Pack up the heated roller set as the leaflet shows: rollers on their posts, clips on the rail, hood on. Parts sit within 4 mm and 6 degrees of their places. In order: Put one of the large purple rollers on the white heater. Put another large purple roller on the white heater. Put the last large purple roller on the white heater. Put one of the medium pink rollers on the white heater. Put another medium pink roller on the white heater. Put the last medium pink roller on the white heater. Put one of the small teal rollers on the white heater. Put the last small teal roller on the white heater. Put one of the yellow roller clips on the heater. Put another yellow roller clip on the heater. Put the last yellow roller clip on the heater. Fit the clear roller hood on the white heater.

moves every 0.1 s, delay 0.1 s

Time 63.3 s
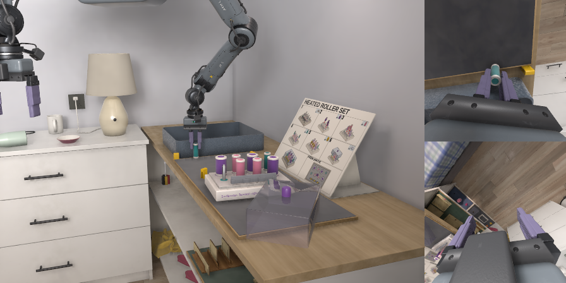C514 R382541489500600500402500521094e336448540 L482608663500600500400500503022e528491625

L503455496
L504451490
L506452480
L508458471
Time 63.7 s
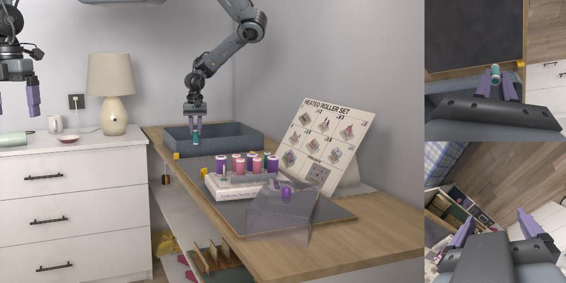C514 R382541489500600500402500521094e336448540 L482587660500600501400500503022e541482621

L511469462
L513481454
L514491448
L514497448499500500500
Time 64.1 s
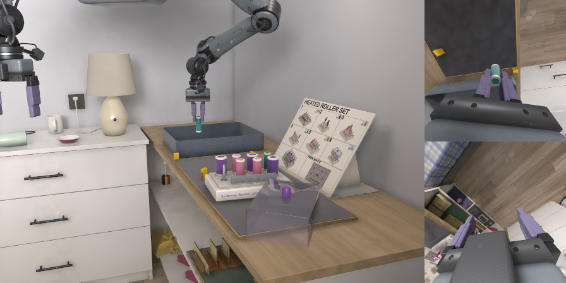C514 R382541489500600500402500521094e336448540 L487575642500600501400500503022e551474609

L514500448
L514500448
L514500448
L514500448
